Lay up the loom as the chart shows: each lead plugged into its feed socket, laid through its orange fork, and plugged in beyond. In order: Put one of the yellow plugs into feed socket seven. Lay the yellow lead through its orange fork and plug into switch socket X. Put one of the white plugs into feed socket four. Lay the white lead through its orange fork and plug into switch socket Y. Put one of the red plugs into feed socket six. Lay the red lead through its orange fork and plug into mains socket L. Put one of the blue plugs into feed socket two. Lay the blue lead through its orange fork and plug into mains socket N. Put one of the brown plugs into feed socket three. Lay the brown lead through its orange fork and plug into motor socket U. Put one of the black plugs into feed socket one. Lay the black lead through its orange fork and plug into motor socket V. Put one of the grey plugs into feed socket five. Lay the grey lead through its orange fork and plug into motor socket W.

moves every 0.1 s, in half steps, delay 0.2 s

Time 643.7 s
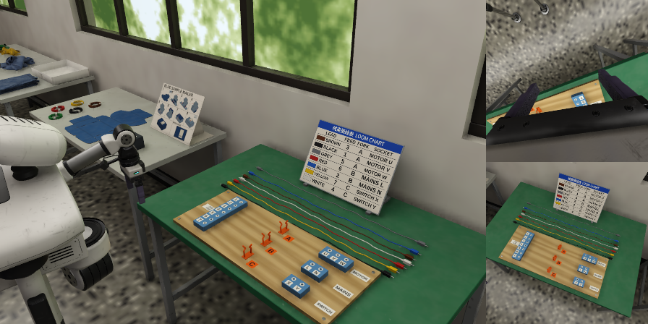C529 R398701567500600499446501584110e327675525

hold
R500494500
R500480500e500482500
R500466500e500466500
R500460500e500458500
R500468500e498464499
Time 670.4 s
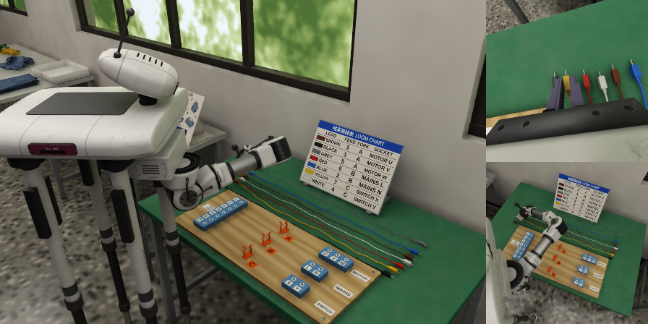C529 R475755685458579545573500569012e526670582

R480462418470498472500e478428491
R475464414468498474500e485450489
R473466413468500474500e490468492
R473464415468500472500e496482494
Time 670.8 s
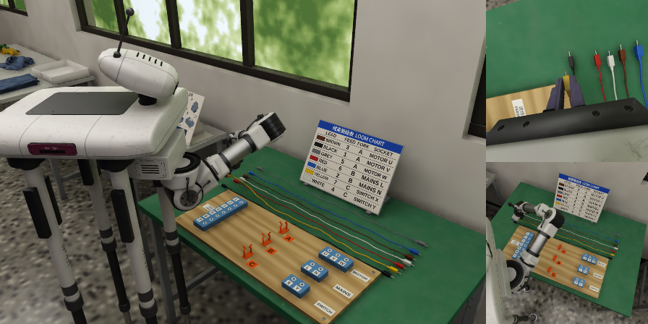C529 R471745668477594524572500569012e519645581

R473464413468500472500e498496499
R475462414468500472500e500508504
R475464414468500472500e501518513
R473468415468500472500e497522523
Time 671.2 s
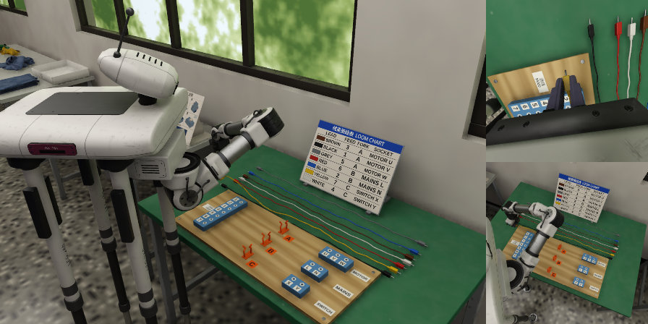C529 R467738652494600506573500569012e519643580

R473474415468500472500e491524531
R473482413468500472500e489530537
R473490413468500472500e480520542
R473502413468500472500
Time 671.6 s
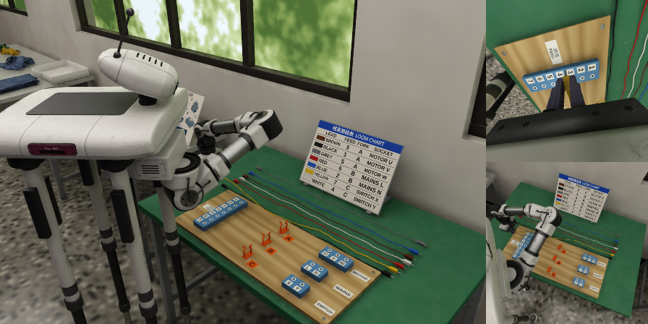C529 R462731635514598485573500569012e518646584

R472510412468500474500
R472518412468500474500
R473524415470500472500
R476530423473500476500
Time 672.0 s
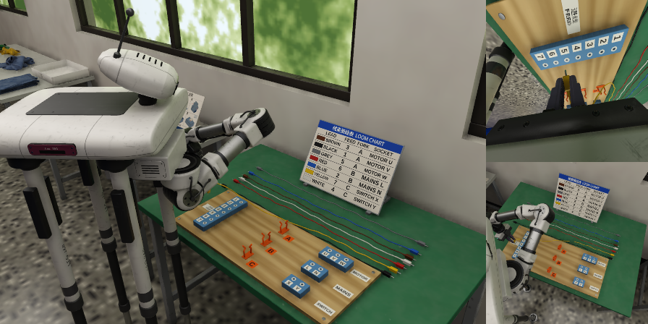C529 R456731617533588465572500569012e512648593

R479536437478500480500
R485542457486500488500
R491546475490500492500e472524532
R496538488e479512519
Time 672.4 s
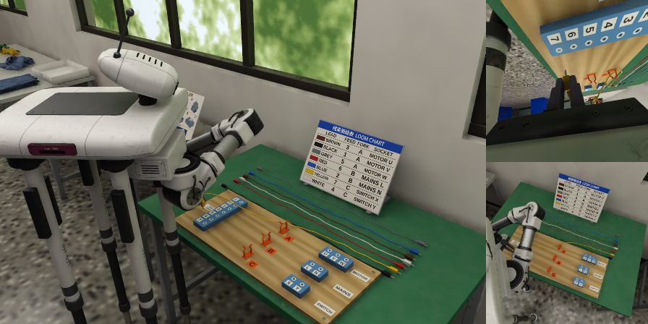C529 R451738602547573451572500569012e502653605

R497526497
R500512500
hold
hold
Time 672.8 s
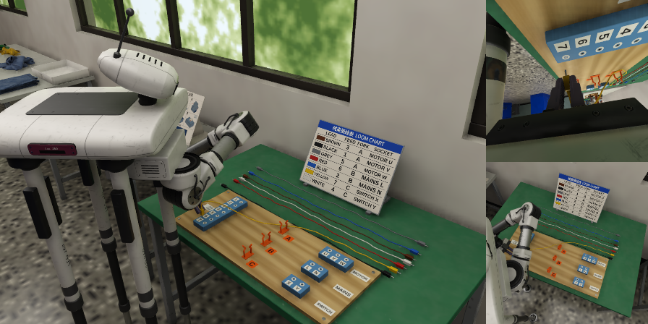C529 R451745599549571449572500569012e498657610

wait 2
R502508501
R504516502
R506524502
R507530503
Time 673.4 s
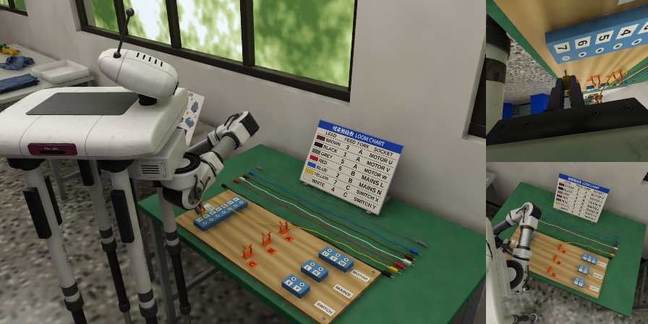C529 R451746600549571449572500569012e498657610

R506530500
R502526501
R500526500
R499526502
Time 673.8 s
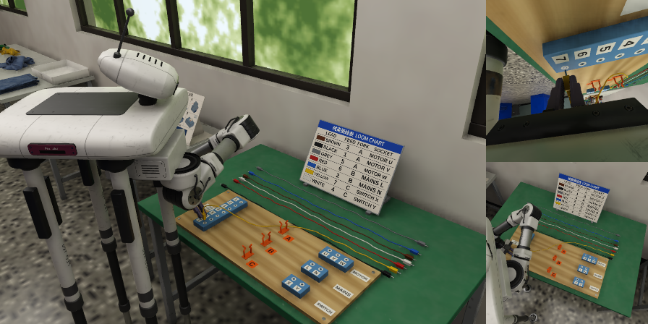C529 R452751600549571449572500569012e498661611

R499524502
R499522502
hold
hold
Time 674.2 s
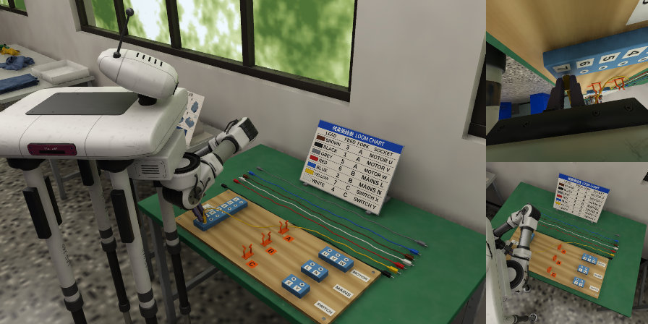C529 R452755600550570448572500569012e497664612

R500510500
R500504500
R500500500
R499498502
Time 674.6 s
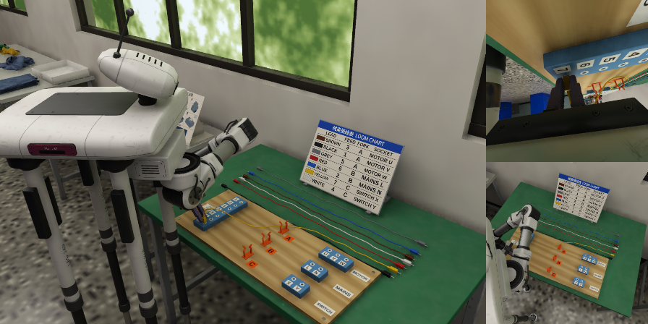C529 R452755600550570448572500569012e497664612

hold
hold
R499498502500502500510
R499498502500502500509
hold
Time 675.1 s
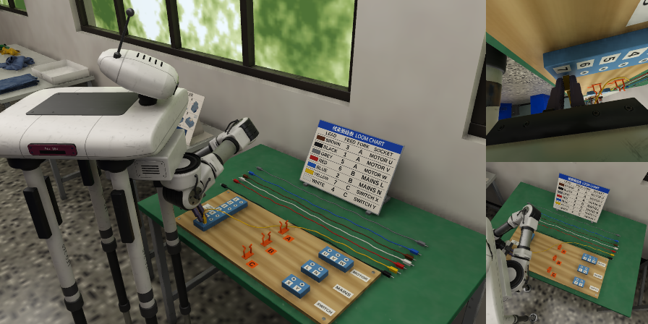C529 R452755600549571449572500569012e498664612

hold
hold
hold
R497494501
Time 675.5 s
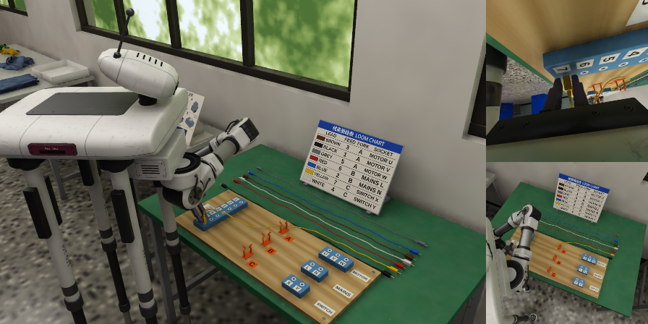C529 R452755600548571448573500569021e498664612

R494486504
R489472511
R486454518
R490440518503502497500
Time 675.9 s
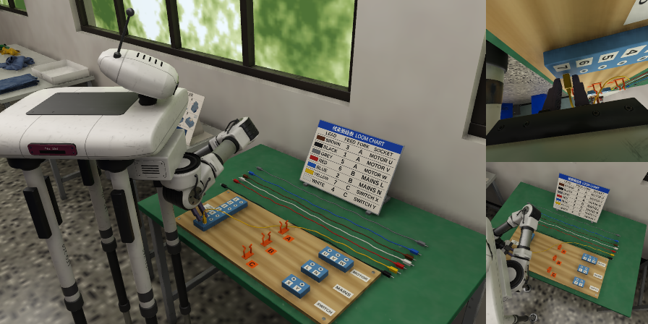C529 R452754600548571448573500569021e497663612

R499436513507508494500
R517436505508514490500
R538436496512520486500
R554440490517526481500e535444447
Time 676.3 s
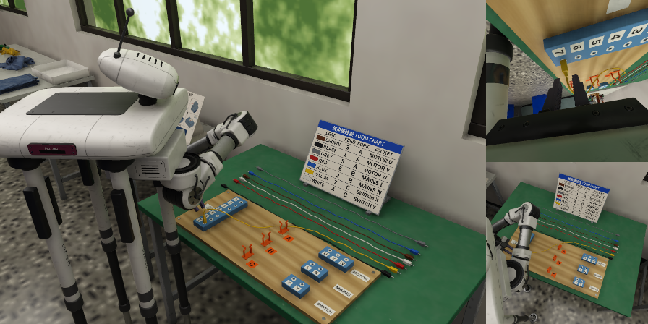C529 R450743604549571449574497567021e497656610

R564444488517528479500e547458439
R569454485517528479500e556476434
R573462485517528479500e559486431
R577470482519528480500e550478428
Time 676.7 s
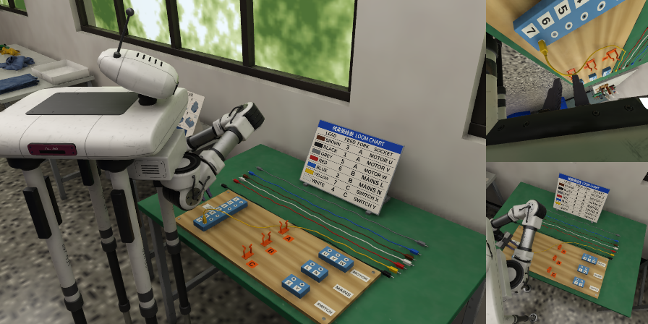C529 R462728602548571449584479550021e507643596

R581476482520528478500e542472424
R583482483518528477500e543492427
R585490483517530479500e542498426
R588494482517528479500e531484426
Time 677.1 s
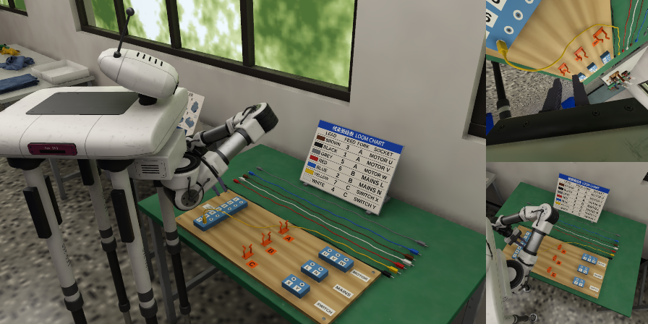C529 R476723599548571449587462530021e515640584

R588494480520528478500e523480425
R586494480520528478500e532502422
R588494480519528480500e530510424
R588496480517528479500e519498428
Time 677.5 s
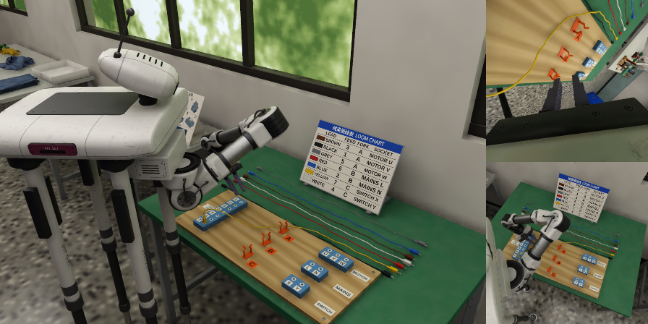C529 R494721595548571449584447506021e522637568

R586496482518528477500
R582496480520528478500
R583498478520528478500e514508434
R582502476519528480500e519524434
